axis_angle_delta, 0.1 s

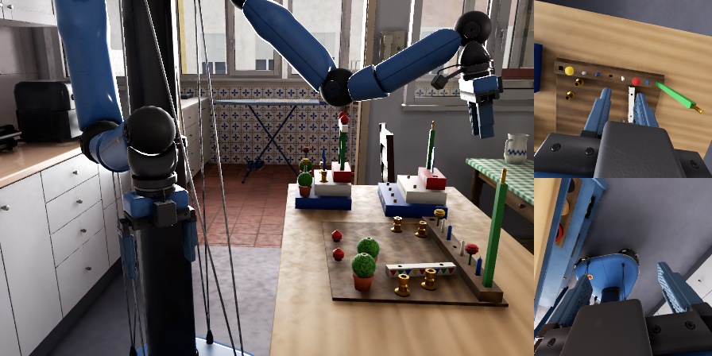R 480 -216 166, 0 0 -100, 0 -100 0, 94. L 610 506 336, 14 18 -97, 77 -64 0, 34. Base. Camera 1123 -431 495, -80 54 -27, 56 83 0

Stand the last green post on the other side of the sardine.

right position: 0.0 0.0 0.0
left position: 3.6 -4.0 -0.3; rotation: -0.70 0.30 0.65 0.5
base: 0.0 0.0 0.0
